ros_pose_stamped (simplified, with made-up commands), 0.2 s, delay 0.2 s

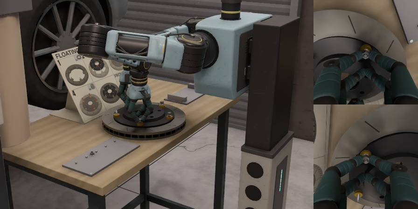R 491 -30 911, -3 10 -99, -94 -34 0, 6, tips 19 -11 130, 19 12 131, -19 5 128, -19 -5 128. L 366 87 915, 9 -6 -99, 55 83 0, 6, tips 19 11 130, 19 -12 130, -19 -5 128, -19 5 128. Base. Camera -565 1375 1546, 52 -78 -35, -84 -55 0
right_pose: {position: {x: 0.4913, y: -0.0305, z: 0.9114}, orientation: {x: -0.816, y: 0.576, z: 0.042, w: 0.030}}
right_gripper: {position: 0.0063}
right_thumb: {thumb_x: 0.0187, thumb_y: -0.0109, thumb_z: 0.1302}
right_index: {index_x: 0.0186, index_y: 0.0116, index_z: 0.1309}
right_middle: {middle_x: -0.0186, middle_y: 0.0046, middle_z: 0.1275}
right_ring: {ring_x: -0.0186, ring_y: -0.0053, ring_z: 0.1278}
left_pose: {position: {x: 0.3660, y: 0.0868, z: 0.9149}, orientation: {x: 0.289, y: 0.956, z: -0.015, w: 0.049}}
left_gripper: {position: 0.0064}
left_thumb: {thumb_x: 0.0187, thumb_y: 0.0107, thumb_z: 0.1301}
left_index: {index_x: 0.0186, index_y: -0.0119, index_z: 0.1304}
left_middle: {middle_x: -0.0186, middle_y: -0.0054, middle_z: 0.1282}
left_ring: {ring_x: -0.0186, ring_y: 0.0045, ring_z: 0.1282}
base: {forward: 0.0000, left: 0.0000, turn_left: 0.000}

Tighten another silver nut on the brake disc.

right_pose: {position: {x: 0.5053, y: -0.0303, z: 0.9123}, orientation: {x: -0.517, y: 0.854, z: 0.026, w: 0.048}}
right_gripper: {position: 0.0000}
right_thumb: {thumb_x: 0.0191, thumb_y: 0.0111, thumb_z: 0.1181}
right_index: {index_x: 0.0186, index_y: -0.0229, index_z: 0.1084}
right_middle: {middle_x: -0.0186, middle_y: -0.0194, middle_z: 0.1115}
right_ring: {ring_x: -0.0186, ring_y: 0.0192, ring_z: 0.1113}
left_pose: {position: {x: 0.3510, y: 0.0780, z: 0.9159}, orientation: {x: 0.707, y: 0.705, z: -0.036, w: 0.035}}
left_gripper: {position: 0.0000}
left_thumb: {thumb_x: 0.0187, thumb_y: -0.0093, thumb_z: 0.1201}
left_index: {index_x: 0.0186, index_y: 0.0184, index_z: 0.1119}
left_middle: {middle_x: -0.0186, middle_y: 0.0186, middle_z: 0.1132}
left_ring: {ring_x: -0.0186, ring_y: -0.0195, ring_z: 0.1121}
base: {forward: -0.0001, left: -0.0001, turn_left: 0.000}
